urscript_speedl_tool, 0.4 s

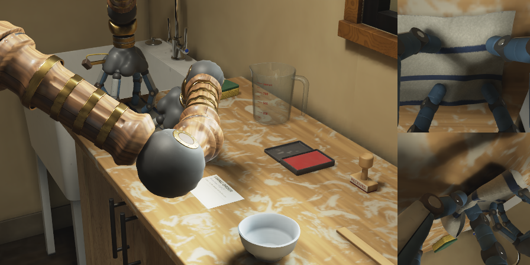R -75 700 1513, -30 74 60, -34 -67 66, 0, tips 0 -7 180, 116 0 177, 1 12 181, -116 0 177. L -208 715 1738, 0 100 0, -95 0 30, 84, tips 0 52 178, 53 0 179, 0 -52 179, -52 0 179. Camera 1635, 0 42 91, 100 1 0

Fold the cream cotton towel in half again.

speedl(in_tool([0.001, 0.001, -0.012, 0.00, 0.00, 0.00]), a=5) # right
rq_move(219) # right
set_thumb([0.000, -0.088, 0.026]) # right
set_index([0.060, 0.000, -0.037]) # right
set_middle([-0.001, 0.096, 0.037]) # right
set_ring([-0.063, 0.000, -0.040]) # right
speedl(in_tool([0.000, 0.000, 0.000, 0.00, 0.00, 0.00]), a=5) # left
rq_move(145) # left
set_thumb([0.000, 0.000, 0.000]) # left
set_index([0.000, 0.000, 0.000]) # left
set_middle([0.000, 0.000, 0.000]) # left
set_ring([0.000, 0.000, 0.000]) # left
